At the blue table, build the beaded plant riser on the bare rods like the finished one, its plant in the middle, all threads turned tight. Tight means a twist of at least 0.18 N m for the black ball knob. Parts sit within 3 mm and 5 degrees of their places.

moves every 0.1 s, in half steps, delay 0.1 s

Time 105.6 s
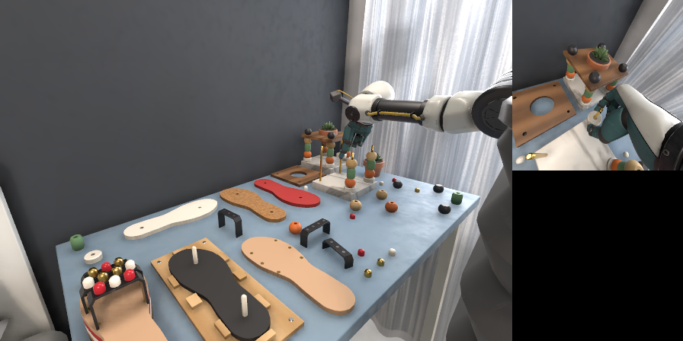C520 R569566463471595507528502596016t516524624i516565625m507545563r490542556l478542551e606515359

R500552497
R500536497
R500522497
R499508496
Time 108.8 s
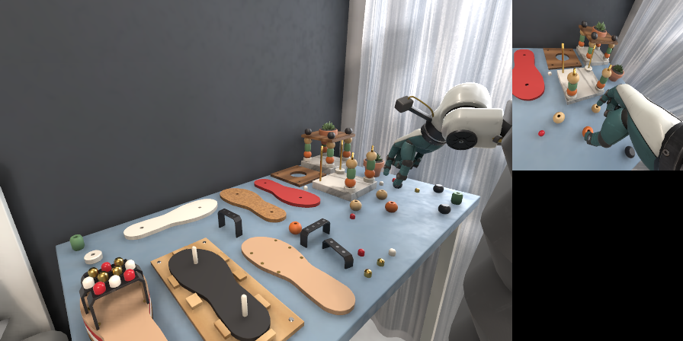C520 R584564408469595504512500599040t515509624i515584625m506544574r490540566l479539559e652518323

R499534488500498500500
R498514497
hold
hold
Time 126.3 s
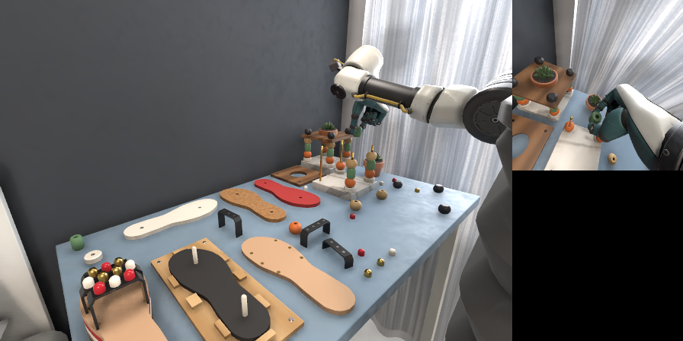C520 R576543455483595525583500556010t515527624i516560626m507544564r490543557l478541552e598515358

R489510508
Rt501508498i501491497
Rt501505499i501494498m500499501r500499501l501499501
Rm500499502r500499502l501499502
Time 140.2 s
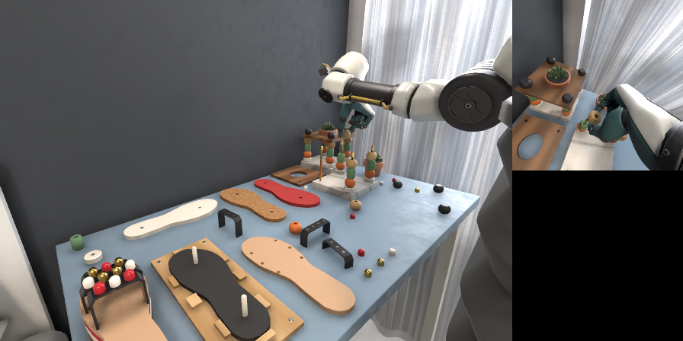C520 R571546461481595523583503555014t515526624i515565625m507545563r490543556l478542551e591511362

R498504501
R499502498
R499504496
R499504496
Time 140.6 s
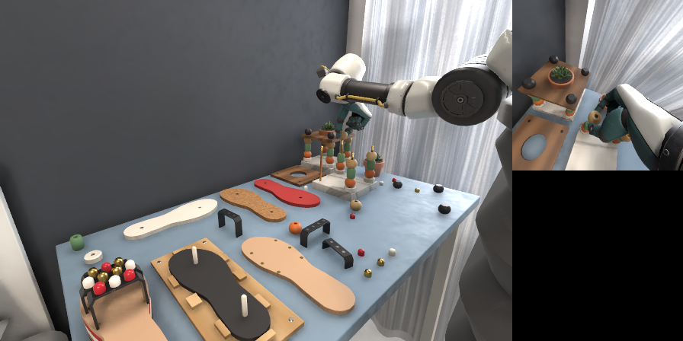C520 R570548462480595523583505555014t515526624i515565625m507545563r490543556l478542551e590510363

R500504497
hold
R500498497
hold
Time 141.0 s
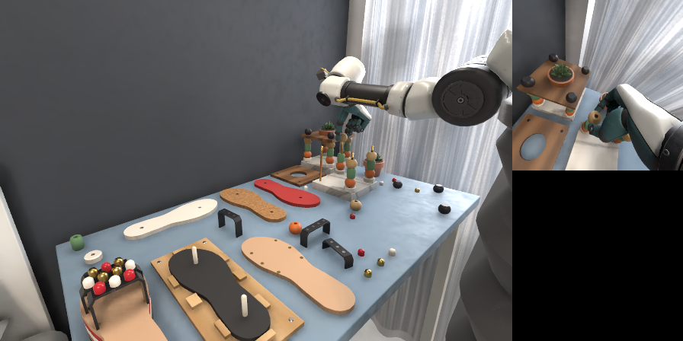C520 R570549462480595523583505555014t515526624i515565625m507545563r490543556l478542551e590510362

hold
hold
R500508497
R500522497
R499534496
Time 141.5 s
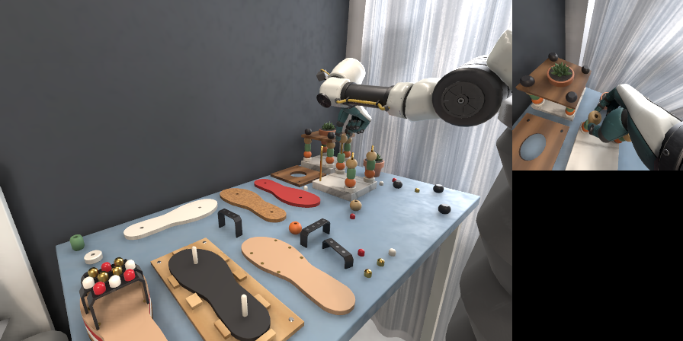C520 R570551462480595523583505555014t515526624i515565625m507545563r490543556l478542551e590510362

R499536496
R500530497
R500520497
R500508497
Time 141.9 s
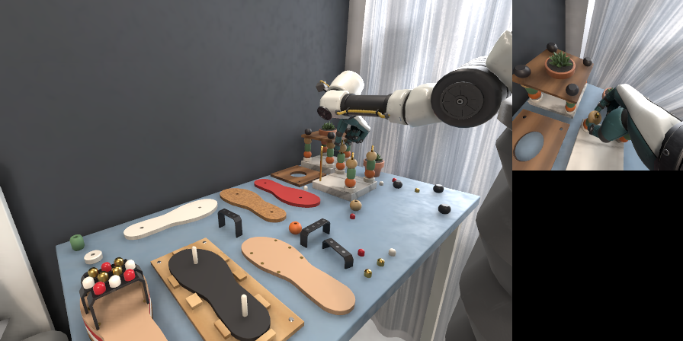C520 R570559462480595523583505555014t516526624i515565625m507545563r490543556l478542551e589510362

hold
hold
Rt500508498i501492498
R500490497t500503500i500497500
R500476497t500499500i500501500
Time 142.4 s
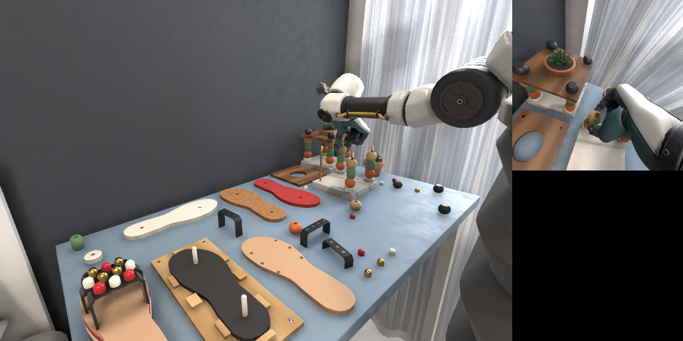C520 R570560462480595523583505555014t516526624i515565625m507545563r490543556l478542551e589510362

R500462497t500497500i500503500
R499446496500498500500t500495500i500505500
R499438491500496500500t500483500i500518500m500499505r500498504l500498504
R499446478502488499500t500485500i500517500m500499506r500499504l500499503
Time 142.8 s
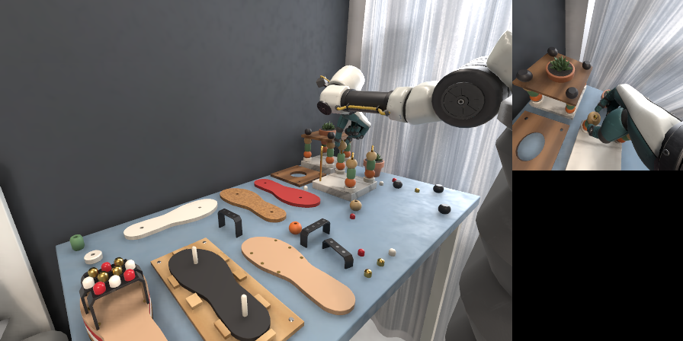C520 R570555462480595523583505555018t515524625i515568625m507545563r490543556l478542551e590510362

R499466461502478499500m500500506r500498507l501498506
R499482444503466498500m499500506r500500504
R498490432505460496500m499500505r500500504l500500503
R500496438505464496500m500499504r500500502l500500502
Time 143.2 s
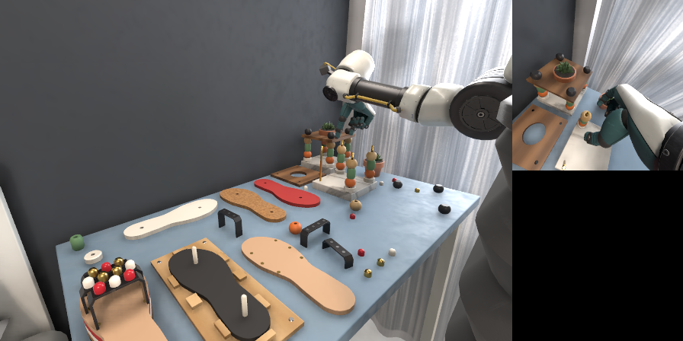C520 R569546455477595521574503567041t515508625i515585625m507544570r490541562l479539556e597516357

R499496454503474498500r500500502l500500502
R498496477502486499500m500500501
Rr500499501
Rr500499501
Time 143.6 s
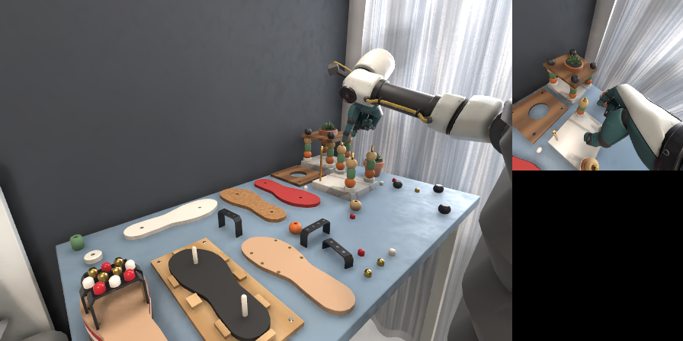C520 R569545446475595519560499580042t515508624i515585625m506543574r490541565l478539559e606522349

hold
Rr500500501
B500500502
B500500508
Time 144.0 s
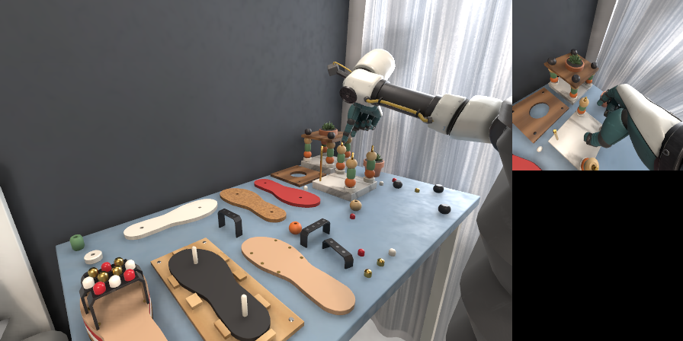C520 R569546446475595519559500580042t515508625i515585625m506544574r490540566l478539559e606522349

B500500517
B500500527
B500500536
B500500544
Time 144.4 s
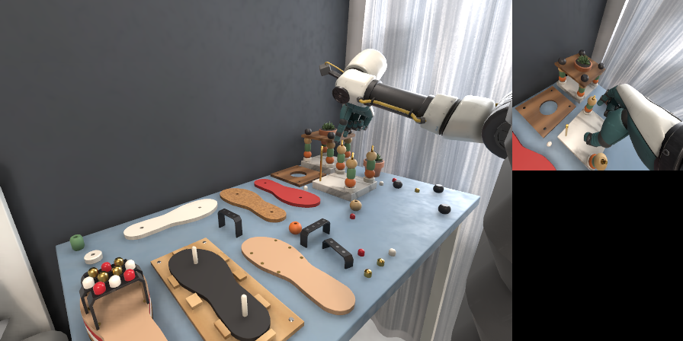C520 R561545445474595517555500583042t515508625i515585625m506544574r490540566l478539559e602522351

B500500552
B500501558
B500501565
B500500570
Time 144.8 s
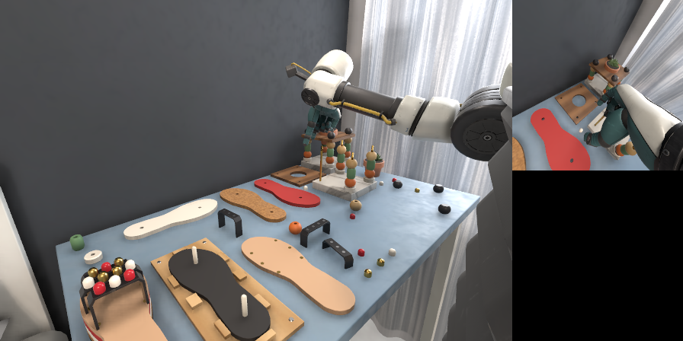C520 R535546441472595513542500591042t515508625i515585625m506544574r490540566l478539559e590522354

B500500574
B501500577
B501501579
B500501580
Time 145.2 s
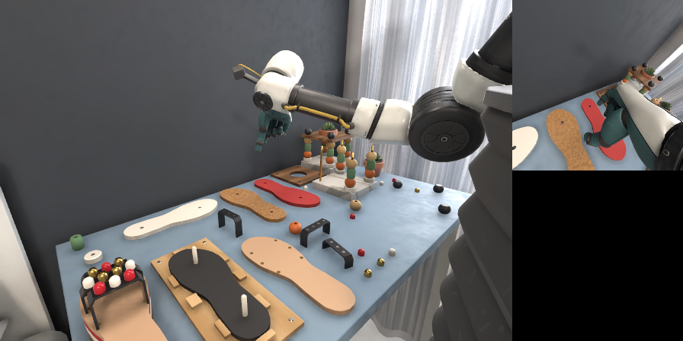C520 R499545427470595507521500598042t515508625i515585625m506544574r490540566l478539559e572522355

B500500580
R502496496 B500500580
B500501578
B500501575
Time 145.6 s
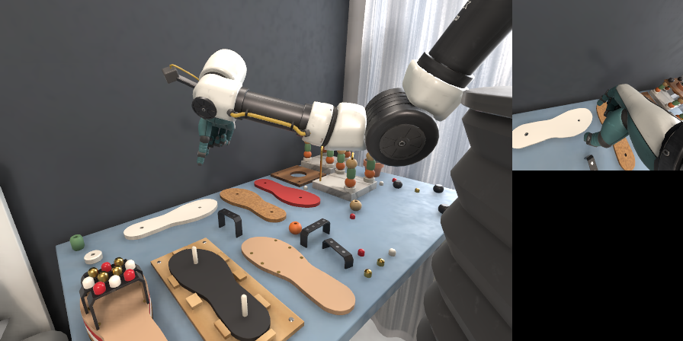C520 R463545404469595499496500600042t515508625i515585625m506544574r490540566l478539559e553522351

B500500569
B500500565
B500500559
B500500551
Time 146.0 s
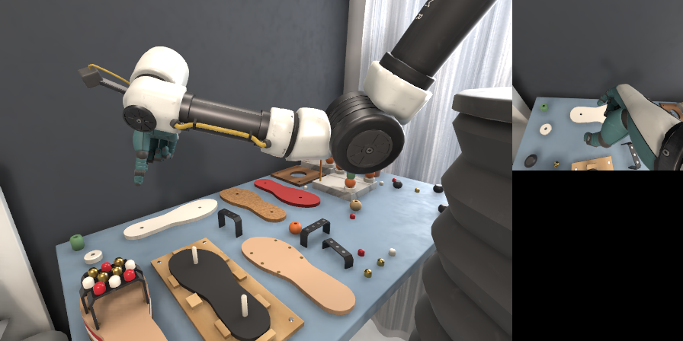C520 R438546376470595492475500597042t515508625i515585625m506544574r490540566l478539559e536522344

B500500544
B500501536
B500501528
B500500518
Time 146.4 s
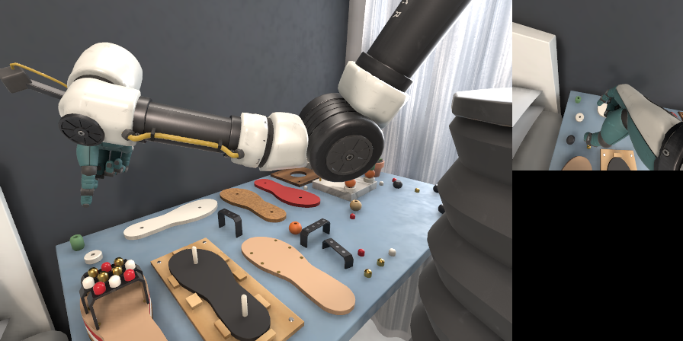C520 R426546358471595489463500593042t515508625i515585625m506544574r490540566l478539559e527522338

B500500509
hold
hold
hold
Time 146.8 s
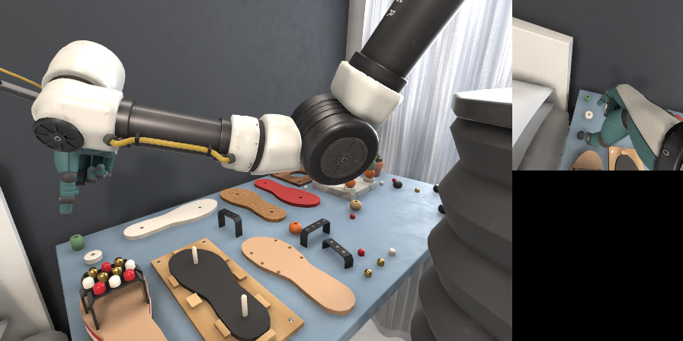C520 R422546350472595487458500591042t515508625i515585625m506544574r490540566l478539559e525522336

hold
R502498499
R496514505
R490532517
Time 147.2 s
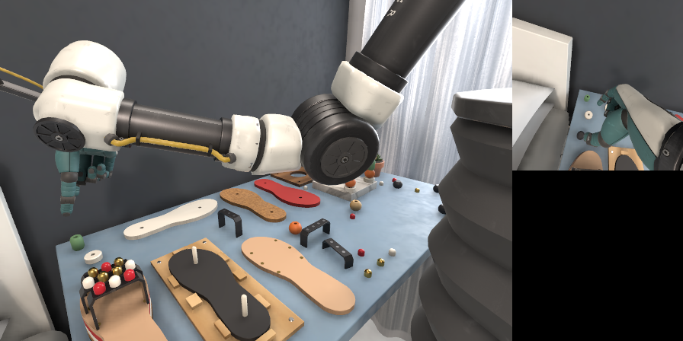C520 R422546350472595487458500591042t515508625i515585625m506544574r490540566l478539559e525522336

R481558529500502500500
R476578538
R473590542
R474584539
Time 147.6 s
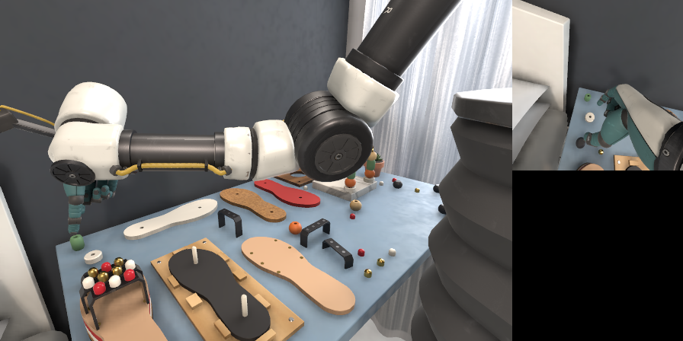C520 R418560357472595487459500591042t515508625i515585625m506544574r490540566l478539559e523521337

R483568527501502502500
R494546512
R501524502
hold
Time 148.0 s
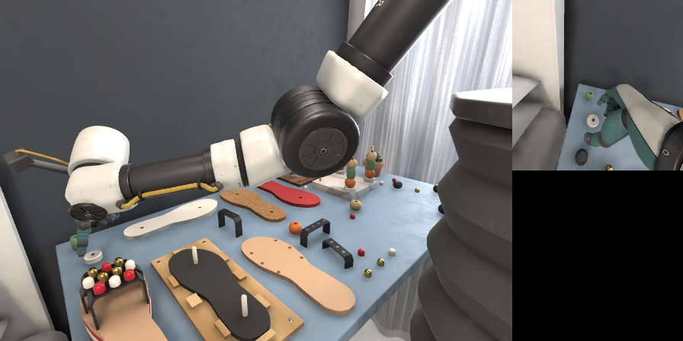C520 R415573362472595488460500592042t515508625i515585625m506544574r490540566l478539559e519518335

R502496499
hold
hold
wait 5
R502510506t500504500i500495500
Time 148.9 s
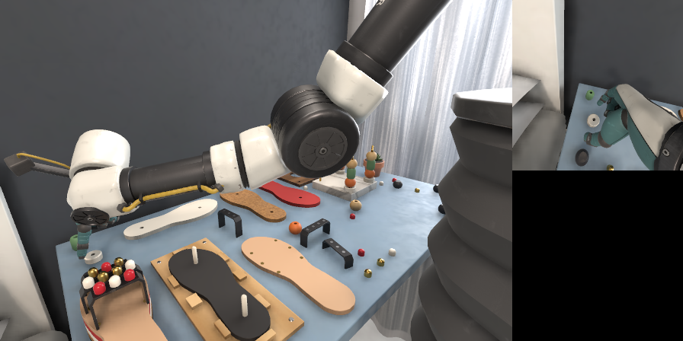C520 R414574362472595488460500592042t515508625i515585625m506544574r490540566l478539559e518518335

R501524512
R502530513t500504500i500495500
R501530509498500501500t500504500i500495500
R501528504i500495500
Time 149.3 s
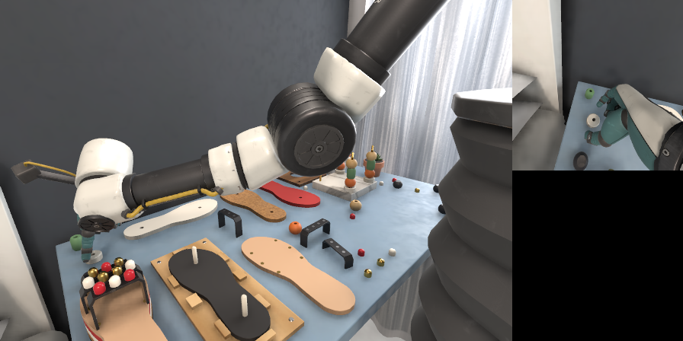C520 R414578364472595488460500592036t515511625i515581625m506544574r490540566l478539559e517517334

R503524500t500503500i500495500
R504512499t500504500i500495500
Rt500504500i500495500
R502496499t500504500i500495500
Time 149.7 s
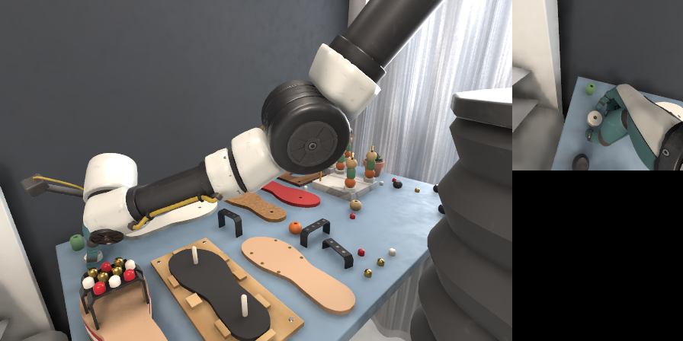C520 R414584365472595487460500592030t515515625i515575625m506544574r490540566l478539559e515516333

Rt500505500i500495500
Rt500505500i500495500
Rt500505500i500495500
Rt500505500i500495500
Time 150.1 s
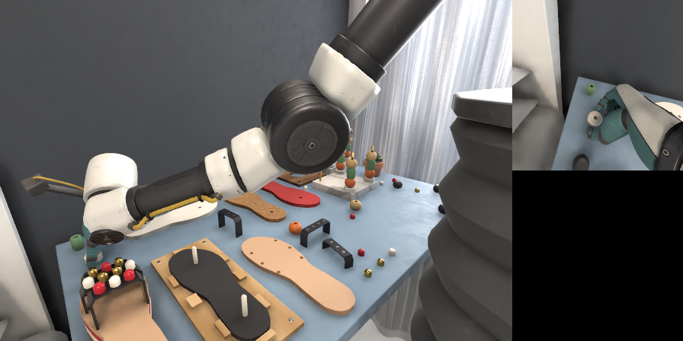C520 R414584365471595487460500592022t516520625i515569626m506544574r490540566l478539559e515516333

Rt499505500i500495500
Rt499505500i500494500
Rt500503499i500496499
Rt501507498i501492497m500500498r500500498l501500499
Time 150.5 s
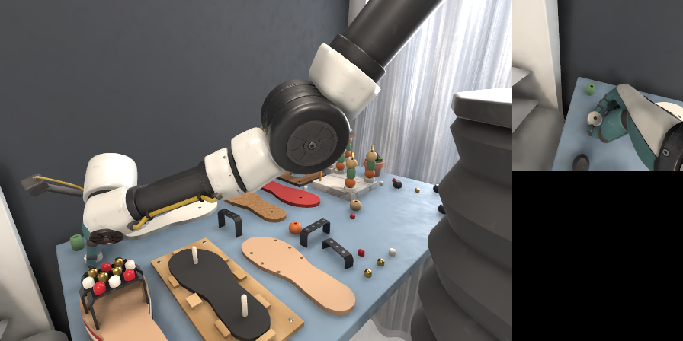C520 R414584365471595487460500592017t515523625i515566626m506544574r490540566l478539559e515516333

R503492498t501511497i502490496m500500497r500500497l501500497
R503478498m500500497
R502462499t501508499i501494499m500500497r500500497
R503448500t500505499i500496499m500500497r500500497l500500498
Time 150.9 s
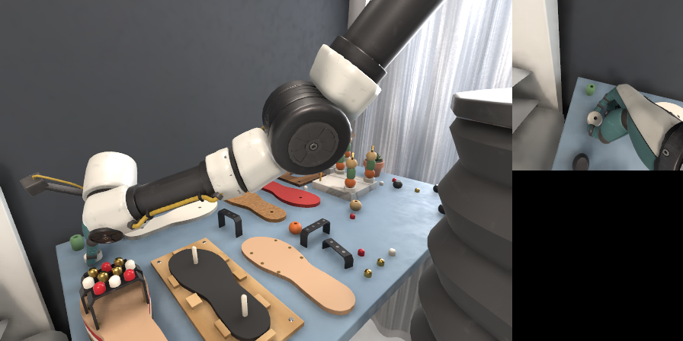C520 R414582365471595487460500592015t515524624i516565625m506544571r490540564l479539557e516517334

R502446499m500500497
R502454499r500501498l500501498
R503472498i500495499
hold
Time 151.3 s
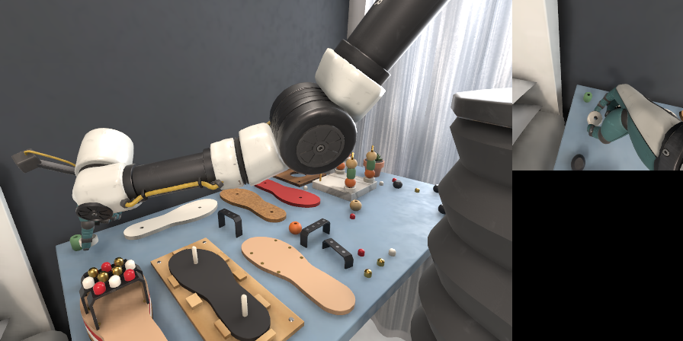C520 R414573365471595487460500592016t515523624i515565625m506544568r490540561l479540555e518518336

hold
hold
B500500497
B500500489
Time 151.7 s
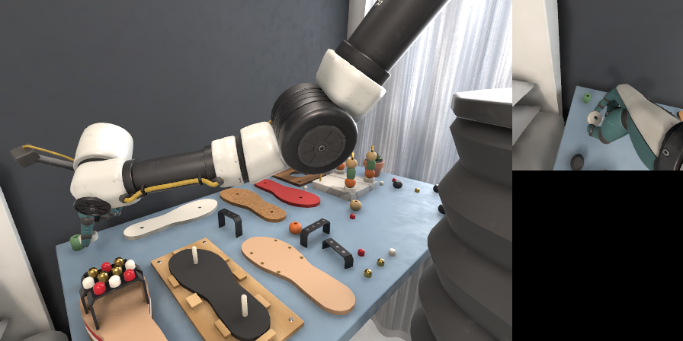C520 R414572365471595487460500592016t515524624i515565625m506544568r490541560l479540554e519518337

B500500478
B500500466
B500499455
B500499446
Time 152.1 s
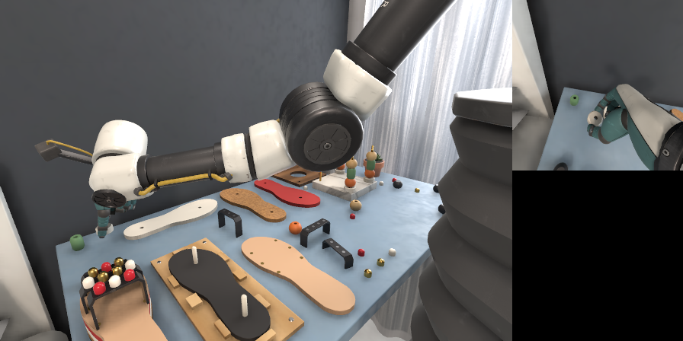C520 R420572374471595489466500594016t515524624i515565625m506544568r490541560l479540554e523518340

B500500438
R502496499 B499500432
B499499427
B500499425
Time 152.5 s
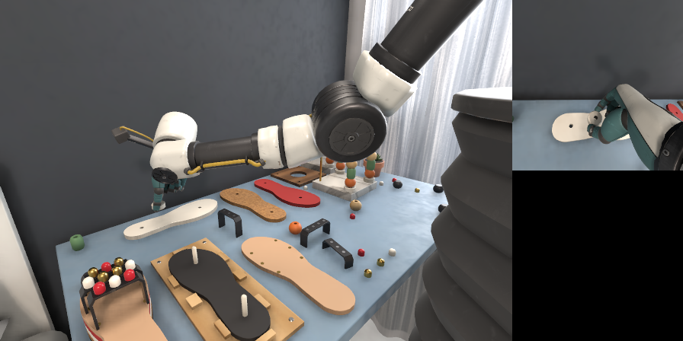C520 R438572398469595494481500598016t515524624i515565625m506544568r490541560l479540554e536518349

B500499423
B500500424
B500500428
B500499433
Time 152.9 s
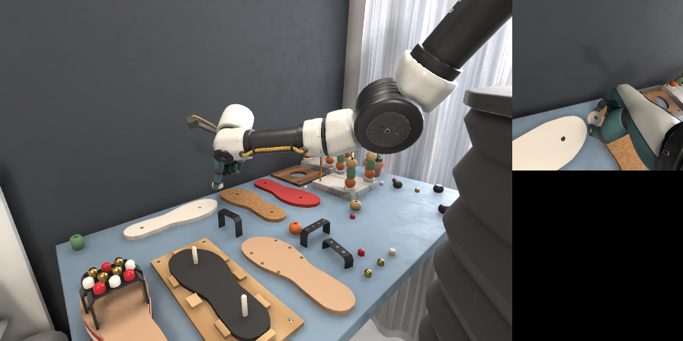C520 R471572427469595501504500600016t515524624i515565625m506544568r490541560l479540554e554518357

B500499439
B499500446
B499500456
B500500468
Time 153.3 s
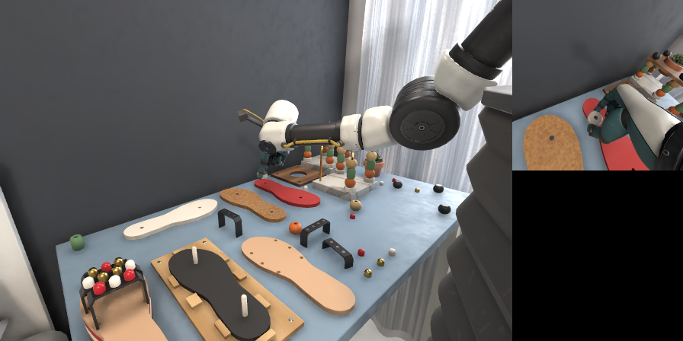C520 R507572447470595508526500597016t515524624i515565625m506544568r490541560l479540554e571518360

B500500479
B500500490
hold
hold
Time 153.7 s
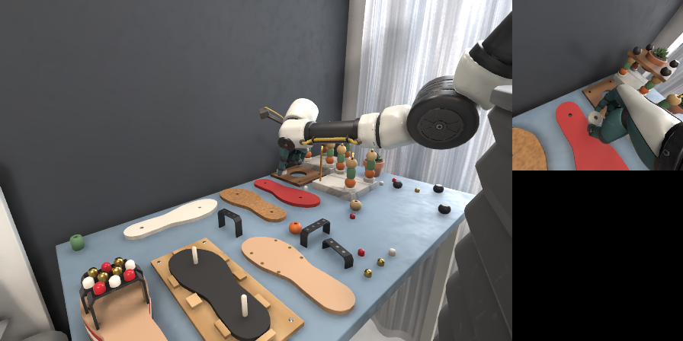C520 R519572451470595510532500595016t515524624i515565625m506544568r490541560l479540554e577518360

hold
hold
R506480495
R515462494500502500500
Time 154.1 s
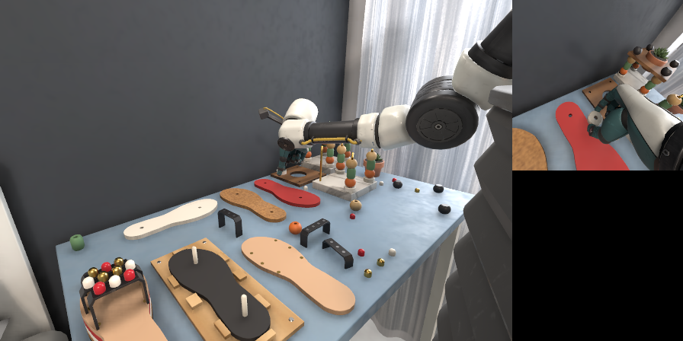C520 R519572451470595510532500595016t515524624i515565625m506544568r490541560l479540554e577518360

R527440493
R536424491500504500500
R542410489500504500500t501505499i501494499
R548408487500504500500t501506499i501493499
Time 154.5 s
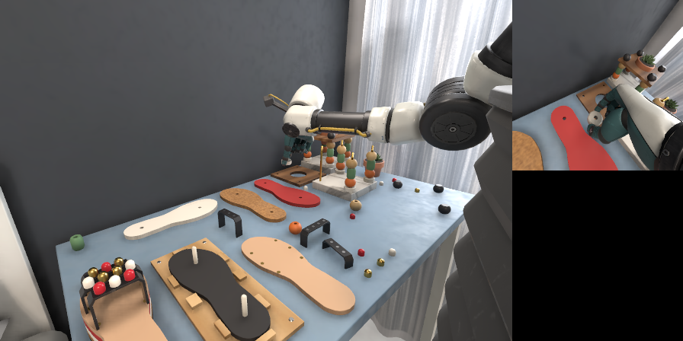C520 R524561450470595511534500594016t515524624i515565625m506544568r490541560l479540554e584519361

R558420485500506500500t501507499i501492498m500500499r499501499
R570438481500508500500t501509499i501491498m500501498r499501498l500501499
R583464479499508498500t501510498i501490497m500500497r500501497l500501498
R591482478499510498500t501511498m500500497
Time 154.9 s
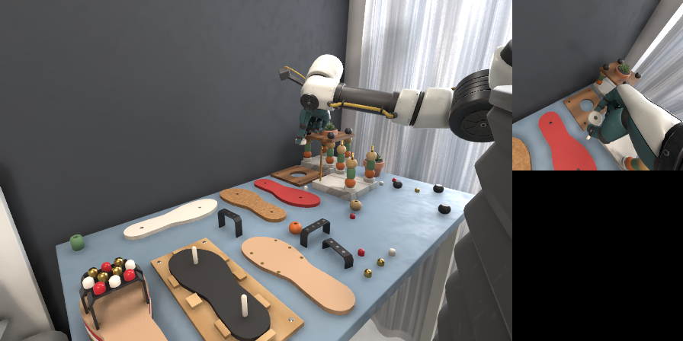C520 R535546447471595512538500592016t515524624i515565625m506544567r490542559l479541554e600516366

R582494480499508498500m500501497r500501498l500500498
R566498482500506500500t501509498i501491498
R542506487500504500500t501508498i501492498
R521512492t501505499i501496499m500499501l501500501
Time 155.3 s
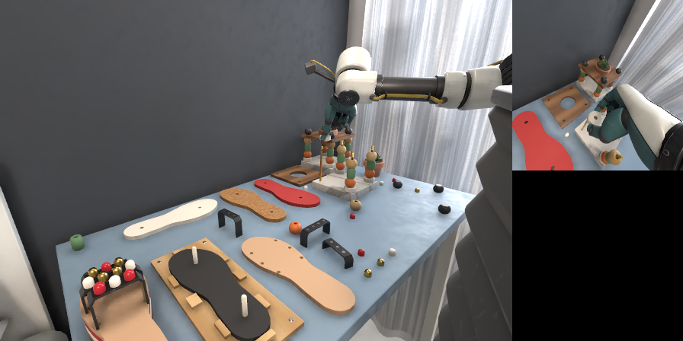C520 R552544444472595514543500590016t516524624i515565625m506545563r490543557l478541551e623506371

R508510497i501495499m500499503r500499502l501499502
R500502500m500499504
Rr500499502l500499502
hold
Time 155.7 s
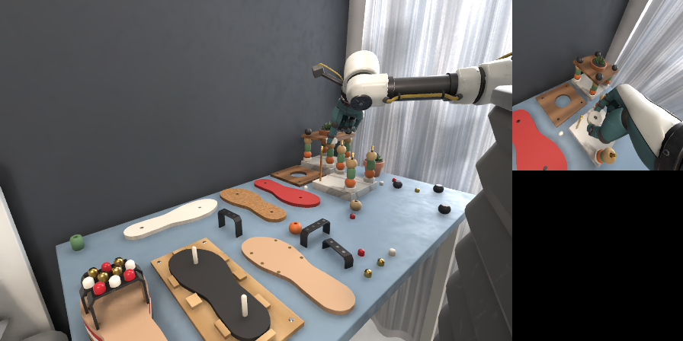C520 R555546443472595514544500590016t516524624i515566626m506544565r490542558l479541553e627503371

hold
hold
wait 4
R486500505
R474502512500500497500
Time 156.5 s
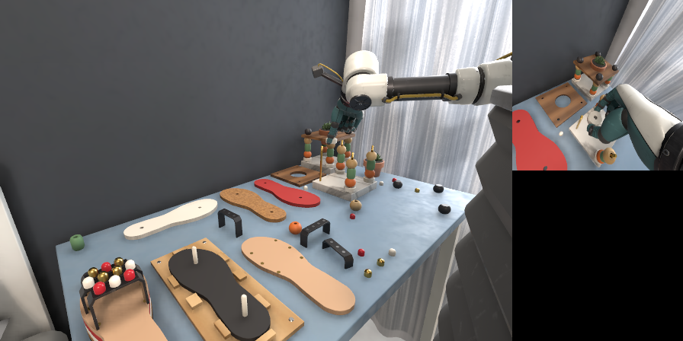C520 R555546443472595514544500590016t516524624i515566626m506544567r490542559l478540554e627503371

R465502513
R468504511
R481504504502500499500
R493504500
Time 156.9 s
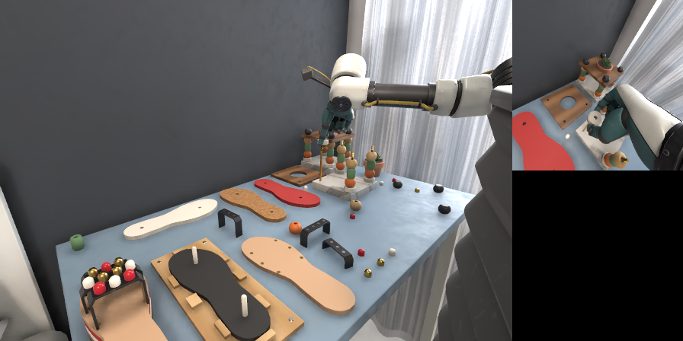C520 R549548446473595514544499590016t516524624i515566626m506544567r490542559l478540554e617511368

R500504500
R502506499t499504500m500500501r500500501l501500501
R499506498
R498506497
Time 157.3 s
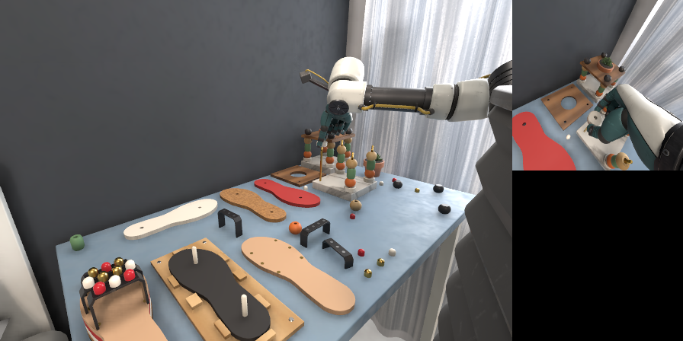C520 R549549446474595514544499590016t515523625i515565626m506544567r490542560l479540554e615512367

hold
Rt501505499
hold
hold
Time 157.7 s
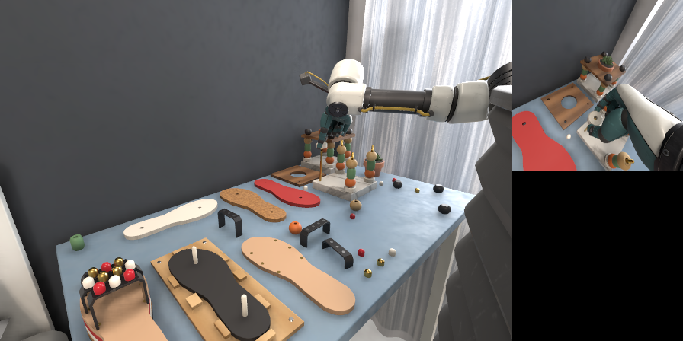C520 R549550446473595514544499590016t515524625i515565626m506544567r490542560l479540555e614513366

hold
R499496498
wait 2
R498496497
R499496496
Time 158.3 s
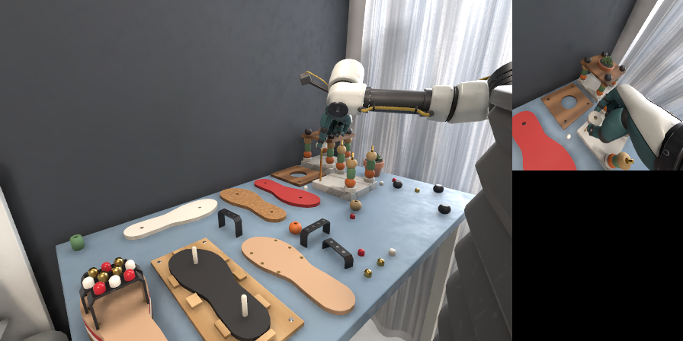C520 R549550446473595514544499590016t515524625i515566626m506544567r490542560l479540555e614513366

R501496494
R503496498
R503496500
R498496501
